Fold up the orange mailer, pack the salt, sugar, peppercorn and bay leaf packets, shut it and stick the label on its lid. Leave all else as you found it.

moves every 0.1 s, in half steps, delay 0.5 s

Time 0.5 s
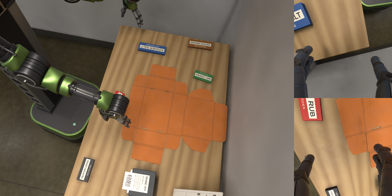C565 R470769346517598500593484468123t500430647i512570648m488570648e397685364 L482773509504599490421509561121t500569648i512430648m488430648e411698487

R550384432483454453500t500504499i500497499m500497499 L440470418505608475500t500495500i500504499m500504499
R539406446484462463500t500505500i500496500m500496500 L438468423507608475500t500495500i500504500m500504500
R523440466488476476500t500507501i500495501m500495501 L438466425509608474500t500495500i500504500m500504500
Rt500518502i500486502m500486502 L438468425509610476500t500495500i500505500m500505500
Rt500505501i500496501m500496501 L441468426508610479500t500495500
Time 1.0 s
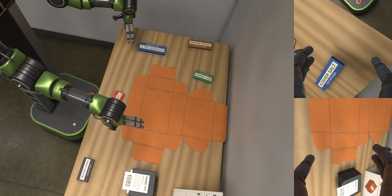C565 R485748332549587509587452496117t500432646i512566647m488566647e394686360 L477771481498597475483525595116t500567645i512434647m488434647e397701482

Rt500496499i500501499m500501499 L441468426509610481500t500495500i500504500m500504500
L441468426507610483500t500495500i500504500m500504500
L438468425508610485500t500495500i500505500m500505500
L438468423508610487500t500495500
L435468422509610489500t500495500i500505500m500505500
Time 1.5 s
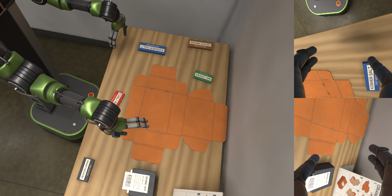C565 R492734324563577514575436517094t500445647i512557648m488557648e393686357 L465765465498598483558515580101t500559646i512440647m488440647e375700485

L435466420510610491500t500495500i500505500m500505500
L435466420510612493500t500495500i500505500m500505500
L434466418511612494500i500505500m500505500
L447472433507590496500i500505500m500505500
L466484458504556499500t500494500
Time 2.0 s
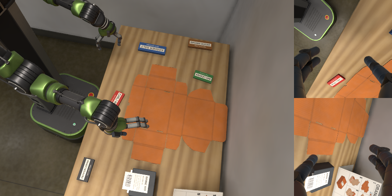C565 R492734324563577514575436517105t500438645i512561646m488561646e393686357 L453759450499600492599503516089t500552645i512446647m488446647e363697496

L484494482t500486499i500510500m500510500
Lt500496500i500503500m500503500
Lt500504500i500499500m500499500
Li500497500m500497500
hold
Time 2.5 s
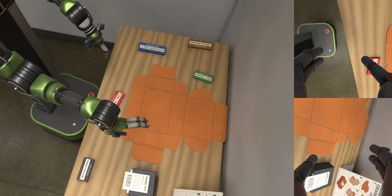C565 R492734324563577514575436517106t500438645i512561646m488561646e393686357 L441752434501600501584499445076t500547645i512453647m488453647e364695505

Li500499500m500499500
hold
R496496501 L496498501
hold
hold
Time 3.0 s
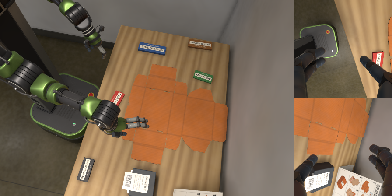C565 R492734324563577514575436517106t500438645i512561646m488561646e393686357 L440752433501600501580500440071t500545645i512456647m488456647e365695506

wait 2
B504498502
B513492509
L500500500 B525484518
R505504494 B537477526
B546472531
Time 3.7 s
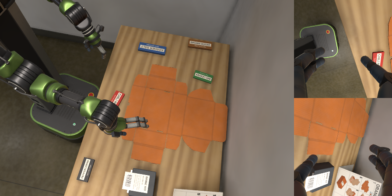C565 R492733324563577514575436517106t500438645i512561646m488561646e392686357 L439752433501600501580500440073t500546645i512455647m488455647e365695506

B550470534
B551469535
B548471533
B541475529
B531481522
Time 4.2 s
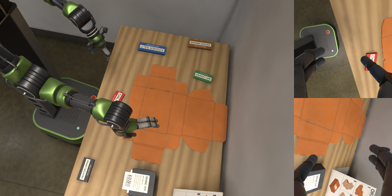C565 R506732323562576517573435522106t500438645i512561646m488561646e403686350 L447751428501600500584499445073t500546645i512455647m488455647e368695498

B520488514
hold
hold
hold
hold
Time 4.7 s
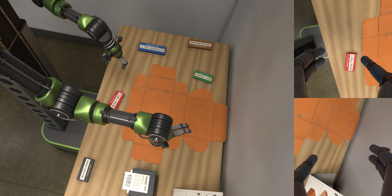C565 R537734317559577525571436530106t500438645i512561646m488561646e431686334 L467752416500600501589500455073t500546645i512455647m488455647e379695476

hold
hold
hold
hold
hold
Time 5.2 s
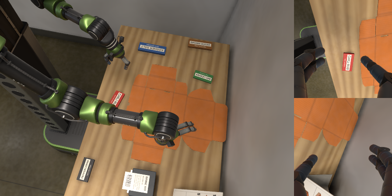C565 R540733319559577526570436531106t500438645i512561646m488561646e436686332 L468751416501600501590500457073t500546645i512455647m488455647e381695473

hold
hold
hold
hold
R498502500 L498502500
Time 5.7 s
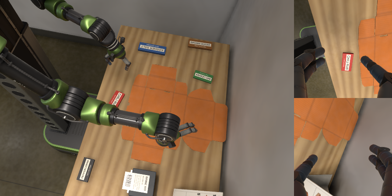C565 R541734318559577526570436531106t500438645i512561646m488561646e437686331 L469752415500600501590500457073t500546645i512455647m488455647e382695472

R498510500e500512500 L498510500e500512500
R496526500e502528500 L496528500e500530500
R496546500e502544500 L498546500e502546498
R498560500e502552500 L498562500e502554498
R498564500e502554500 L500564500e502556498
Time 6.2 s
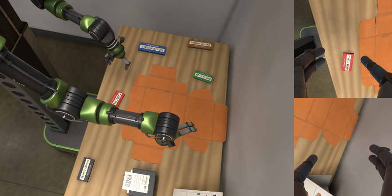C565 R541733318559577526570436531106t500438645i512561646m488561646e437686331 L469752415500600501590500457073t500546645i512455647m488455647e382695472

R498560500e502554500 L498560500e500556498
R498554500e502554500 L498556500e500556500
R498550502e502554500 L498550500e500556500
R498538502e502554500 L498540500e500556498
R498522502
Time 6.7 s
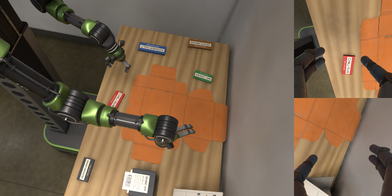C565 R541741318559577526570436531106t500438645i512561646m488561646e437692331 L468760415500600501590500457073t500546645i512455647m488455647e382701472

R498508500 L498510500
hold
hold
E498500
E490499
